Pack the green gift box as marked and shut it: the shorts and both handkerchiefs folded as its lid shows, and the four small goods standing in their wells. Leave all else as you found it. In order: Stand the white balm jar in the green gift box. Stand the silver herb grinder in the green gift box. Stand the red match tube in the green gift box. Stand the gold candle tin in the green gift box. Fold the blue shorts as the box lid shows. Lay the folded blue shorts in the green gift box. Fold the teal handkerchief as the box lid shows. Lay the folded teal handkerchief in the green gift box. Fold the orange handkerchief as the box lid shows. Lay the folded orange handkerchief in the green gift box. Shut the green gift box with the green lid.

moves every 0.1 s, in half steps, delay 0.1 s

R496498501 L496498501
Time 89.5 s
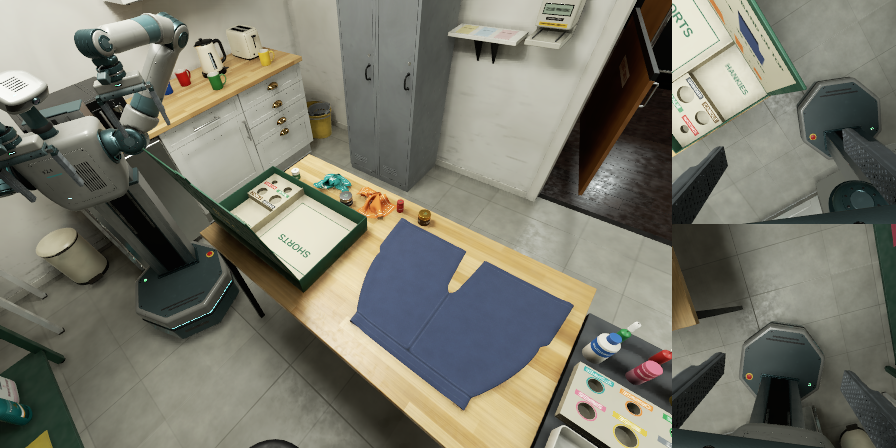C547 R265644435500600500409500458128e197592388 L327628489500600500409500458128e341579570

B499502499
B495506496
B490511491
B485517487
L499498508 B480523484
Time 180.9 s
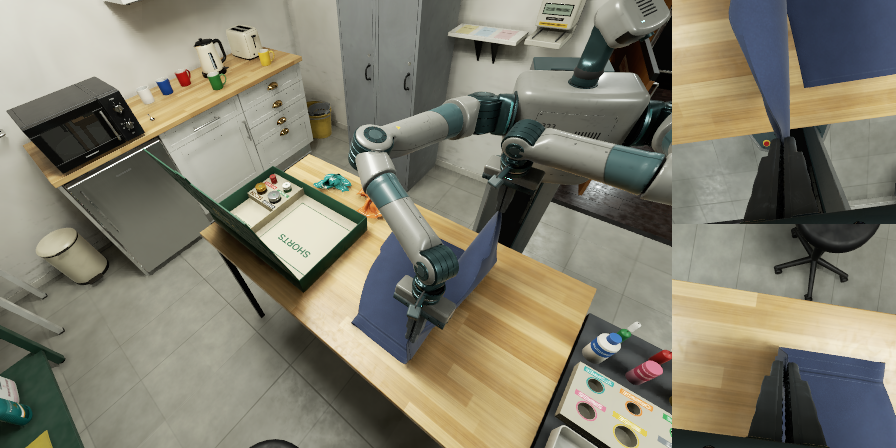C547 R527705333487598485425500566004e511619422 L602676415514598516425500566002e659608352

hold
R500496503
L506498501
R503496500498500501500
hold
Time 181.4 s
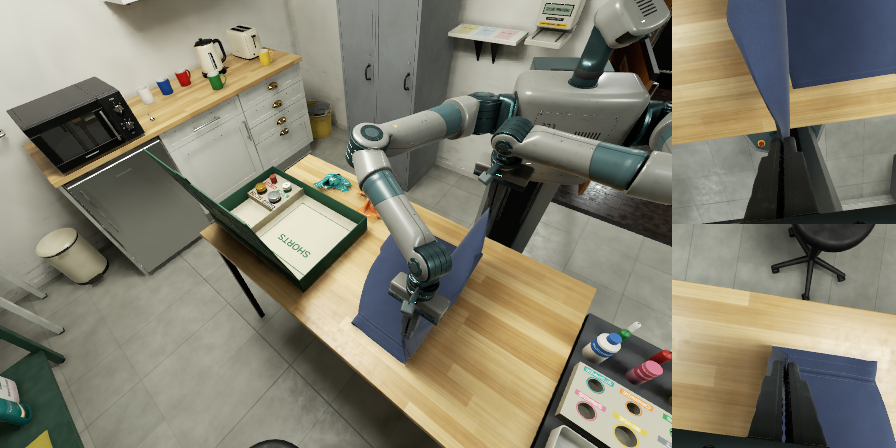C547 R526705334486598485425500566004e510619424 L600676417514598516425500566002e657609354

hold
hold
hold
hold
hold
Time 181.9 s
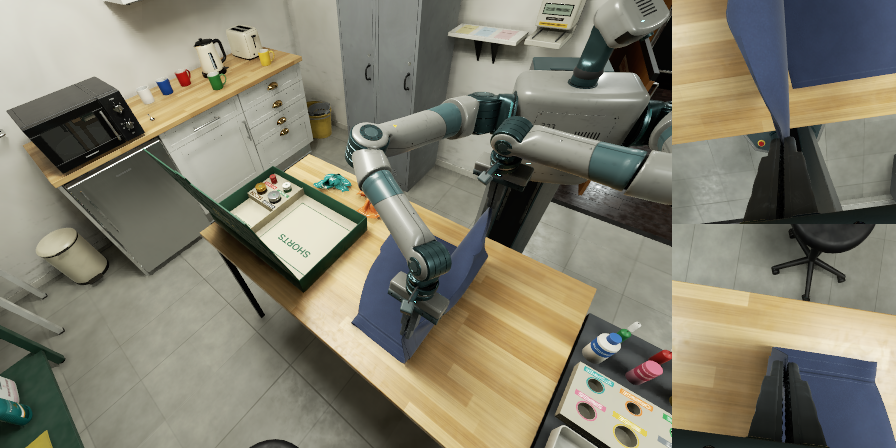C547 R526705334486598484425500566004e510619424 L600676417514598516425500566002e657609354

hold
hold
hold
R506498501 L506498501 B500499500
R507498499 L506498498 B499498500
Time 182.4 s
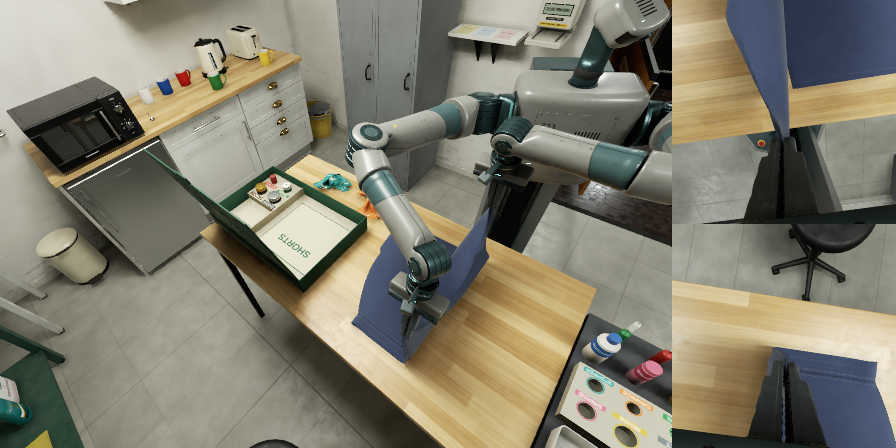C547 R526705334486598484425500566004e510619424 L600676417514598516425500566002e657609354

R508498497 L508498497 B499497500
R509496495 L510498497 B499497500
R511496494 L512498496 B499496500
R512496493 L514498495 B498495499
R514496492 L515498493 B498494499
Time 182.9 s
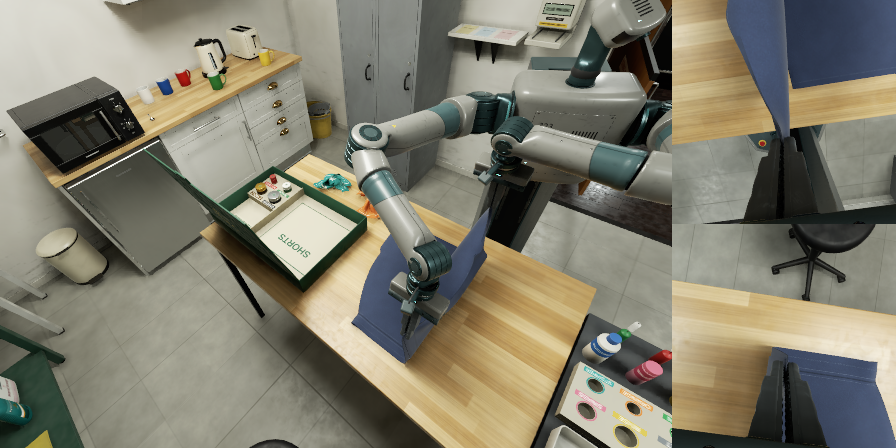C547 R526705334486598485425500566004e509619424 L600676417514598516425500566002e657609354

R515496491 L515498493 B498494500
R518498491 L517498489 B498493500
R520498487 L519498488 B497492499
R522498486 L520498487 B497492499
R522496486 L521498488 B497491499
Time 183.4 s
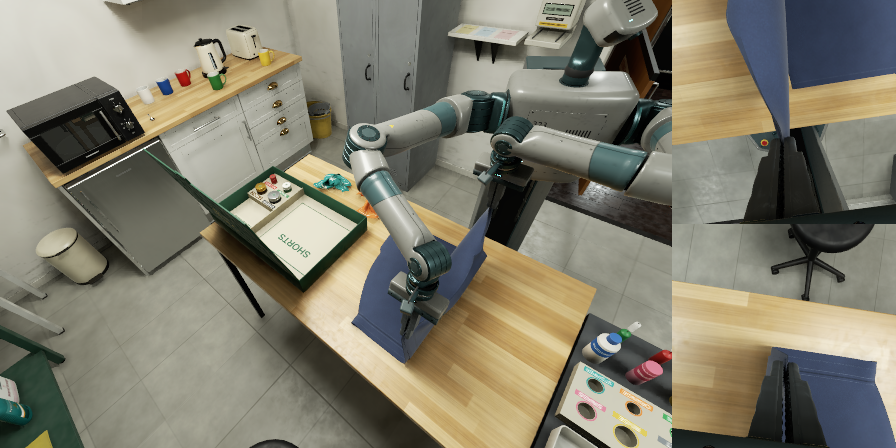C547 R526705334486598485425500566004e508619423 L599676417514598516425500566002e657609354

R525496486 L525498486 B497490499
R525496483 L523498484 B496489499
R525498483500498500500 L525498483 B496489499
R527498482 L527496482499498498500 B496489499
R530498480 L529498482e532494486 B496488499
